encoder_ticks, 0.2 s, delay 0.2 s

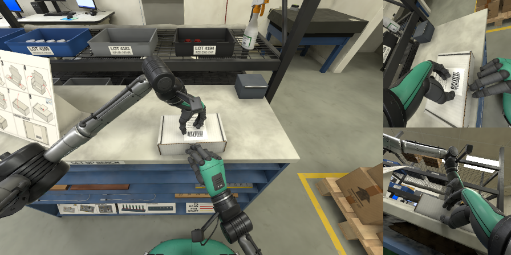R joints -27 10 -25 118 -5 24 11, 379 3 232, 79 53 -31, 35 2 94, 19, tips 15 30 124, 23 63 126, 7 64 125, -10 40 66, -21 39 60. L joints 57 26 -51 110 53 -89 15, 454 3 282, -9 11 -99, -66 74 14, 39, tips 15 -20 124, 23 -74 126, 6 -74 125, -10 -40 66, -21 -40 59. Torso joints 270. Base. Head 0 42. Camera 125 0 643, 67 0 -74, 0 -100 0
1745,2166,1767,3393,1988,2315,2173,19,15,30,124,23,63,126,7,64,125,-10,40,66,-21,39,60,2700,2346,1464,3298,2652,1037,2213,39,15,-20,124,23,-74,126,6,-74,125,-10,-40,66,-21,-40,59,270,0,0,2048,2049,2526

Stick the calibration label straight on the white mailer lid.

1745,2166,1767,3394,1988,2315,2173,19,16,30,124,23,63,126,7,64,125,-10,41,65,-21,39,60,2682,2357,1460,3338,2648,1027,2238,41,15,-20,124,24,-75,126,6,-75,126,-10,-41,66,-21,-40,59,270,0,0,2048,2050,2526
